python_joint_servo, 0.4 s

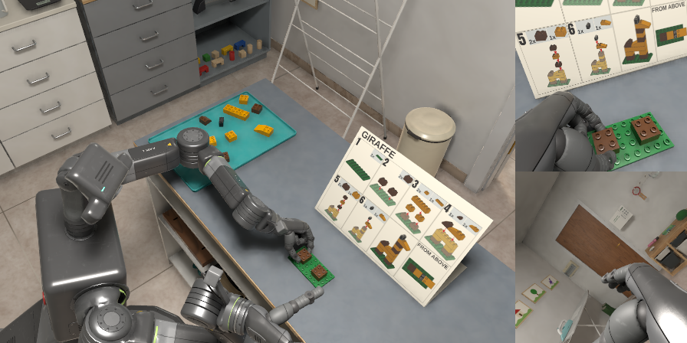R joints 76 19 13 133 -20 -101 77, 450 -447 424, 99 -11 6, -12 -99 10, 96, tips 15 -12 123, 21 106 124, 4 106 125, -13 107 122, -28 104 102. L joints 95 12 -85 92 43 -74 113, 593 -99 29, 14 -48 -87, -95 -30 2, 15, tips 15 -26 124, 15 -67 125, 6 -45 63, -10 -43 56, -22 -42 51. Torso joints 161. Base. Camera 220 -716 1174, 24 62 -75, 94 -35 0
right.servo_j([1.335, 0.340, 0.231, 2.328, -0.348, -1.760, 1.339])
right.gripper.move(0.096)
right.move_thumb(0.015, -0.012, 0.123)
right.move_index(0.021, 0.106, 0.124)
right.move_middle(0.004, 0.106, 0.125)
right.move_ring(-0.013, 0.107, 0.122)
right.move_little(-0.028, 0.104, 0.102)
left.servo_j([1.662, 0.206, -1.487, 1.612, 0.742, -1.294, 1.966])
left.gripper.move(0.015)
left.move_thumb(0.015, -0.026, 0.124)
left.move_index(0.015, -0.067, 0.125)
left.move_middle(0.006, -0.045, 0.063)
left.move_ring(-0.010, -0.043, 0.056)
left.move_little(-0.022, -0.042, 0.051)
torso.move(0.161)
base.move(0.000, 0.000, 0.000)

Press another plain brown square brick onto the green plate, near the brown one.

right.servo_j([1.334, 0.339, 0.231, 2.325, -0.349, -1.757, 1.340])
left.servo_j([1.646, 0.205, -1.495, 1.606, 0.726, -1.283, 1.969])
left.gripper.move(0.000)
left.move_thumb(0.018, -0.053, 0.115)
left.move_index(0.019, -0.042, 0.116)
left.move_little(-0.022, -0.041, 0.052)
